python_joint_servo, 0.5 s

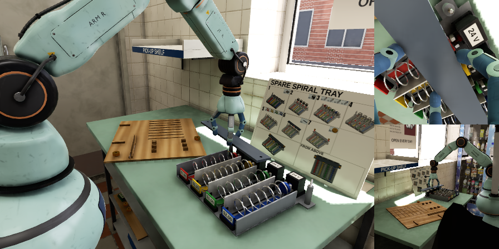R joints -3 42 88 0 45 72, 561 30 122, 0 0 -100, 36 -93 0, 79, tips 0 -53 146, 31 19 148, -47 25 146. Torso joints 313. Base. Camera 15 -530 451, 51 78 -35, 83 -55 0
arm.servo_j([-0.053, 0.737, 1.528, -0.006, 0.794, 1.256])
arm.gripper.move(0.079)
arm.move_thumb(0.000, -0.053, 0.146)
arm.move_index(0.031, 0.019, 0.148)
arm.move_middle(-0.047, 0.025, 0.146)
torso.move(0.313)
base.move(0.000, 0.000, 0.000)

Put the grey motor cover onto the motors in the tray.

arm.servo_j([0.111, 0.820, 1.356, 0.010, 0.876, 1.001])
arm.gripper.move(0.065)
arm.move_thumb(0.000, -0.051, 0.146)
arm.move_index(0.024, 0.013, 0.146)
arm.move_middle(-0.044, 0.027, 0.146)
